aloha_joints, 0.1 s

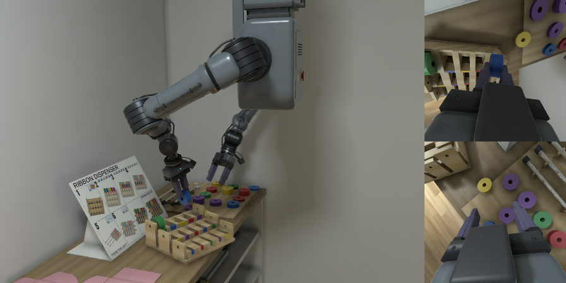R joints 7 80 -61 111 -16 -1 42, 304 -327 135, 29 47 -83, 84 -55 -2, 76. L joints 63 10 -97 85 -64 -13 132, 360 -65 159, -13 -24 -96, -45 -85 28, 26. Torso joints 761. Base. Camera -230 1409 677, 29 -94 -20, -96 -29 -3
[1.101, 0.172, -1.701, 1.486, -1.109, -0.235, 2.297, 0.27, 0.117, 1.402, -1.072, 1.937, -0.282, -0.026, 0.738, 0.81, 0.761, 0.000, 0.000, 0.000]

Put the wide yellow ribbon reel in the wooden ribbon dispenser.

[1.129, 0.214, -1.716, 1.540, -1.173, -0.286, 2.333, 0.00, 0.161, 1.419, -1.050, 1.883, -0.435, -0.071, 0.781, 0.81, 0.761, 0.000, 0.000, 0.000]
